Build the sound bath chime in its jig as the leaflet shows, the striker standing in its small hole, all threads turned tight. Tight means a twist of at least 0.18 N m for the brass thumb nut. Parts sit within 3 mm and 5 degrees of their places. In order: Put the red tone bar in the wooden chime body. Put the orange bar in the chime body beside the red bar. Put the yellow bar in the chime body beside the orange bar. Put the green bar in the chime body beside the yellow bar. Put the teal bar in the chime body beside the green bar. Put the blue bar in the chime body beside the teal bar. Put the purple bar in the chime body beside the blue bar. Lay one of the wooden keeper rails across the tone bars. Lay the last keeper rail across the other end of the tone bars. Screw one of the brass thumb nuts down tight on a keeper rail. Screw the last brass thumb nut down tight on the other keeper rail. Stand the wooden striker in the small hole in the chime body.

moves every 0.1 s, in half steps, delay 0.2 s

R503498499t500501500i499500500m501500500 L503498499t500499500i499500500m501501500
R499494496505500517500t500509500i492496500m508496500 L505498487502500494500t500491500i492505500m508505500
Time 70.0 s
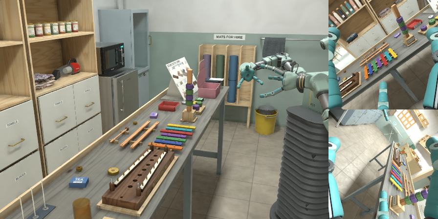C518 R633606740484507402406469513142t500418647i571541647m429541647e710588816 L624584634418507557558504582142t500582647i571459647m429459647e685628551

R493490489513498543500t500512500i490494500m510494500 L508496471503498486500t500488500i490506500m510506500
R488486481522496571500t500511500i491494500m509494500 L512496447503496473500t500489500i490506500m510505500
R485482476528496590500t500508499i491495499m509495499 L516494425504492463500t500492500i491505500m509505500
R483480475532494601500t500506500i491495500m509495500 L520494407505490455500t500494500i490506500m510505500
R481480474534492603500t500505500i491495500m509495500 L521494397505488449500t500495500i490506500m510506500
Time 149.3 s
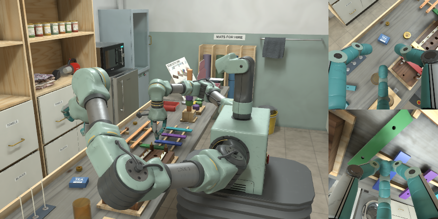C518 R493649616500600500532500595003t500492649i505511649m508499640e554599649 L436584489468567567564463568043t500530647i526485646m475485647e481585398

R476508483497540478500t500479499i520504498m469515506
R477508486499540478500t500483499i516506499m474514505
R481506487500534481500t500491499i511504499m487508501
R488502492500524487500
hold
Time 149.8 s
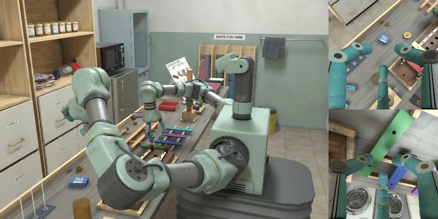C518 R489651613513599497553495584038t500471647i523514647m478513647e545599646 L435584489468567567564463568043t500530647i526485646m475485647e481585398

hold
hold
hold
R506510500499500502500
R508524501
R510532501497500503500
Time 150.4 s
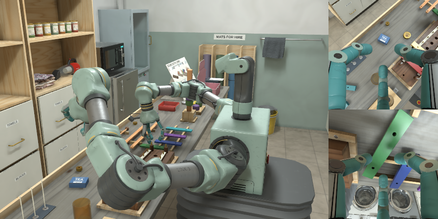C518 R488651612517598496560493580044t500470647i526515646m474515647e542599644 L436584489468567567564463568043t500530647i526485646m475485647e481585398

R508530501
R509526499
R507522498
R507520498
R504516499
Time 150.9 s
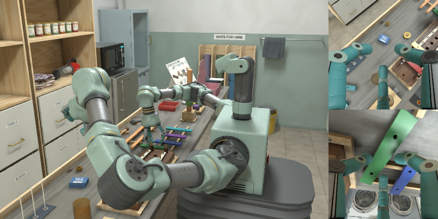C518 R489656612516599495560495580044t500470647i526515646m474515647e543603645 L436584489468567567564463568043t500530647i526485646m475485647e481585398

R503510499
R503504499
hold
Rt500504500i497499500m504497500
Rt500505500i496498500m505497500
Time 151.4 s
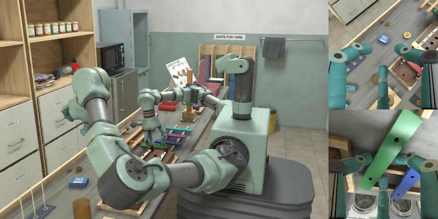C518 R489660612516599494560495580044t500470647i526515646m474515647e544605645 L436584489468567567564463568043t500530647i526485646m475485647e481585398

Rt500505500
Rt500499500i496498501m500499500
Rt500502499i499499500m502498499
Rt500506498i495496498m507495497
Rt500510497i494495496m510494496
Rt500509497m508494497
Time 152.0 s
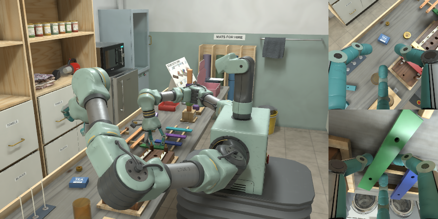C518 R489660612516599494560495580038t500472647i522514647m478513647e544605645 L436584489468567567564463568043t500530647i526485646m475485647e481585398

Rt500509497m505494498
Rt500508497i497495499m503494498
Ri498495499
hold
Rm503493498
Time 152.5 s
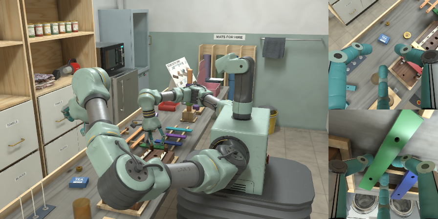C518 R489660612516599494560495580032t500473647i519513645m482513646e544605645 L436584489468567567564463568043t500530647i526485646m475485647e481585398

R502488501
R503470499
R501446496
R501420492i499494499m502493498
R500402481499498502500
R498388463499496502500
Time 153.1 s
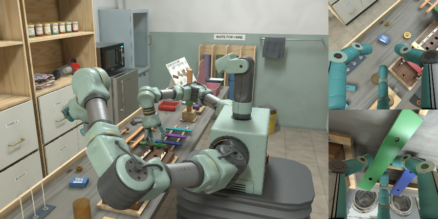C518 R489657612516599494560495580032t500473647i519513645m482512646e544603645 L436584489468567567564463568043t500530647i526485646m475485647e481585398

R497400435501492504500
R493426404502488507500
R491460380501484509500
R490482367501482509500t500509497i500495499m501493499e422504456
R489494363501480509500
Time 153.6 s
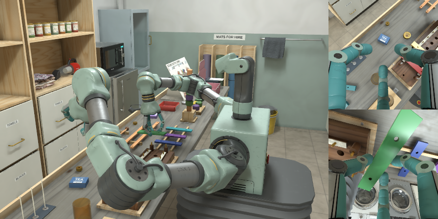C518 R488637601513599496556496583033t500472647i520512645m482512646e540592642 L436584489468567567564463568043t500530647i526485646m475485647e481585398

R490496361500480511500
R490498361500480511500
R492496361500480511500
R492498361500480511500
R491500363501480509500
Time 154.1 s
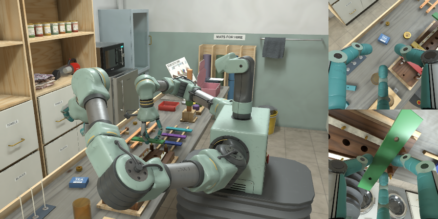C518 R485636574507600498545498590033t500472647i520512645m481512646e524592631 L436584489468567567564463568043t500530647i526485646m475485647e481584398

R491508376501484509500e422512409
R492522395502486507500
R497536425500490506500
R500544453
R502536475
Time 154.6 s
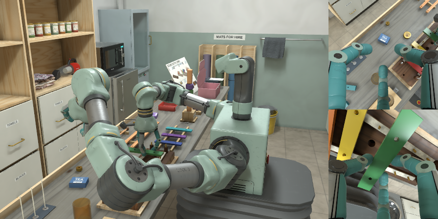C518 R483638548501600501533499594033t500472647i520512645m481512646e507593614 L435585489468567567564463568043t500530647i526485646m475485647e481585398

R501522490
hold
hold
R504498501
hold
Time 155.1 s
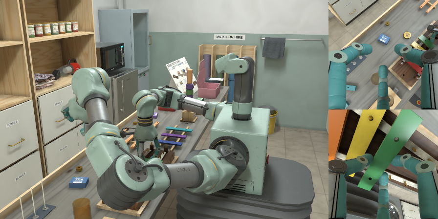C518 R482644544500600500532500595033t500472647i520512645m481512646e503598609 L436584489468567567564463567043t500530647i526485646m475485647e481584398

hold
R503504503
R503512503497502501500
R503516503
R503516503
R504514501
R504514501
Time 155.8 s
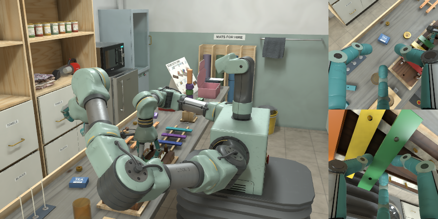C518 R482646544500600499532501595033t500472647i520512645m481512646e503600610 L436584489468567567564463567043t500530647i526485646m475485647e481585398

R502514501
R502512501
hold
R504502501
hold
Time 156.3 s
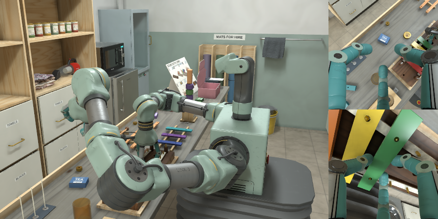C518 R482649544500600499532501595033t500472647i520512645m481512646e504602611 L436584489468567567564463567043t500530647i526485646m475485647e481585398

hold
hold
hold
R503498503
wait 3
Rt500505498i500498499m501497499
Rt500501500i500501500m500501500
Rt500499500i501501500m499501500
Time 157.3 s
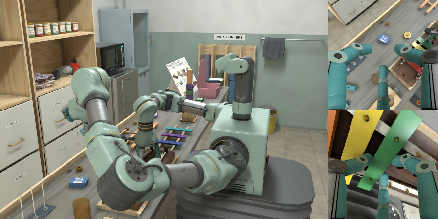C518 R483650544500600499532501595033t500472647i520512645m481512646e504603611 L436584489468567567564463568043t500530647i526485646m475485647e481585398

Rt500497500i503501500m497501500
Ri504501500m496501500
Rt500498500i503501500m497501500
Rt500498500
Rm497501501
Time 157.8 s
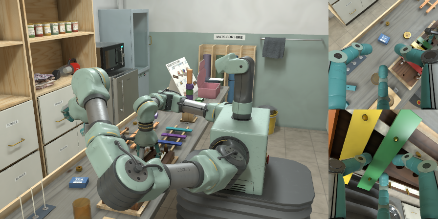C518 R483650544500600499532501595038t500469647i522513645m480513646e504603611 L436584489468567567564463567043t500530647i526485646m475485647e481584398

R504488501
R504470501m496501501
R507444511
R510420525t500502500i501501501m496502500
R519420553i502501501m498501500
R530442589e559468572
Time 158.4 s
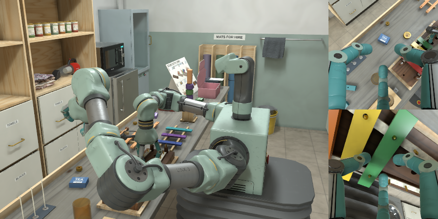C518 R483647545500600499532501595042t500467647i523514645m477514647e504600611 L436584489468567567564463567043t500530647i526485646m475485647e481585398

R541468618e581492596
R545488637
R548496642
R548498642
R548498640
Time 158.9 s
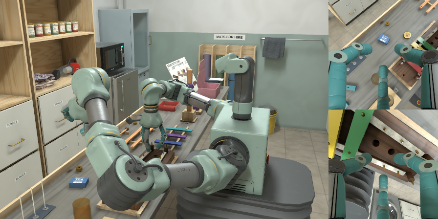C518 R488636562499600499532501595043t500470647i525515646m475515647e516594625 L436584489468567567564463567043t500530647i526485646m475485647e481584398

R548498640
R546498641
R546500641
R546498641i501500500
R548498642
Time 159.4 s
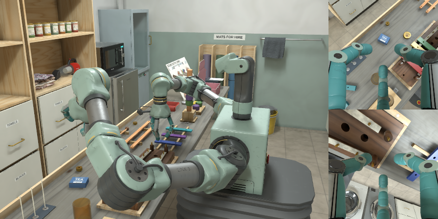C518 R497636590499600499532502595043t500470647i525515646m475515647e541594643 L436584489468567567564463567043t500530647i526485646m475485647e481585398

R548498642
R548500642
R548500640503498499500
R546498639
R546498639
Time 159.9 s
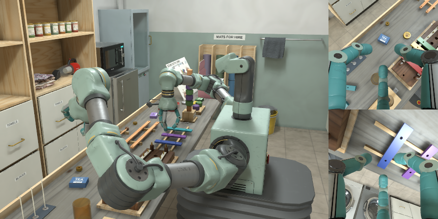C518 R506636618500600498533502595044t500470647i526515646m475515647e567595651 L436584489468567567564463567043t500530647i526485646m475485647e481585398

R546498639
R546500639
R546500639
R544510628
R538524609
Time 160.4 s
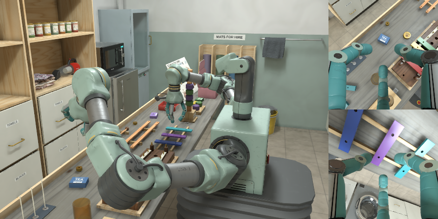C518 R515636647500600499532501595044t500470647i526515646m475515647e583597652 L436584489468567567564463568043t500530647i526485646m475485647e481585398

R528544582
R519562553
R512570532
R507566515
R504548506
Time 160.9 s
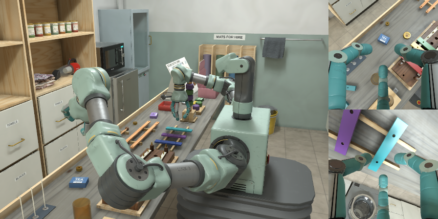C518 R522643668500600499532501595044t500470647i526515646m475515647e588600652 L436584489468567567564463568043t500530647i526485646m475485647e481585398

R502526501
hold
R501500498
hold
hold
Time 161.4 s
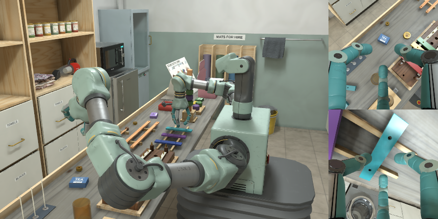C518 R522652670500600499532501595044t500470647i526515646m475515647e590603653 L436584489468567567564463568043t500530647i526485646m475485647e481584398

hold
hold
R501496496
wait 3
R500510494
R499524491502500501500
R499532491
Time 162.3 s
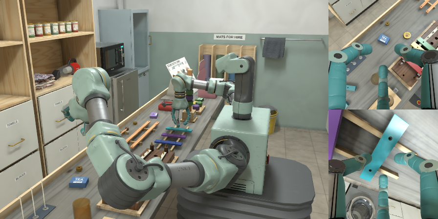C518 R522652670500600499532501595044t500470647i526515646m475515647e590603653 L436584489468567567564463568043t500530647i526485646m475485647e481584398

R500530494
R501524496
R501520498
hold
Rm499500500
